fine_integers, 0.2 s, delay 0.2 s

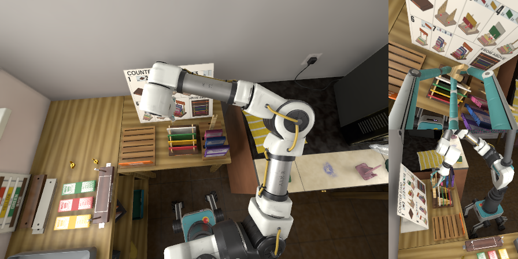R 653 16 259, 41 -6 -91, -24 -97 -4, 3, tips 0 -10 200, 5 4 199, -5 5 199. Camera 287 -17 891, 36 -8 -93, -23 -97 0
65297,1638,25853,30407,-3858,6560,274,0,-984,19983,500,439,19918,-510,452,19930

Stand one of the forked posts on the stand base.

65347,3013,19049,30589,-2372,7020,0,0,8,19662,-392,-263,19523,437,-264,19525
